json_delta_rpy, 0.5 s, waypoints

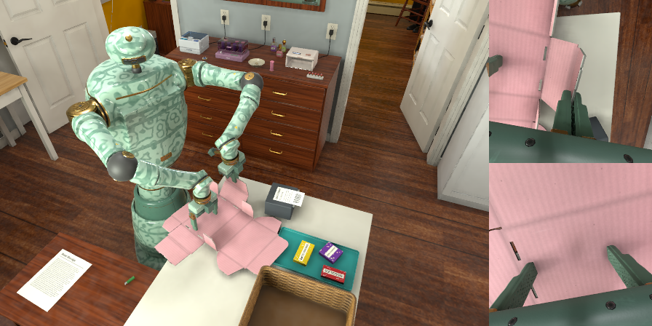R 464 -66 15, 0 0 -100, -2 100 0, 99. L 465 111 115, -1 18 -98, -3 98 18, 2. Base. Camera 1188 -603 1088, -52 55 -66, 73 68 -1

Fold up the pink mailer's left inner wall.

{"right": {"position": {"x": -0.8, "y": -0.9, "z": -13.4}, "rotation": {"roll": -0.3, "pitch": 0.4, "yaw": 0.0}, "grip": 0.91}, "left": {"position": {"x": 2.5, "y": -4.2, "z": 3.1}, "rotation": {"roll": -0.9, "pitch": 0.1, "yaw": 0.4}, "grip": 0.38}}
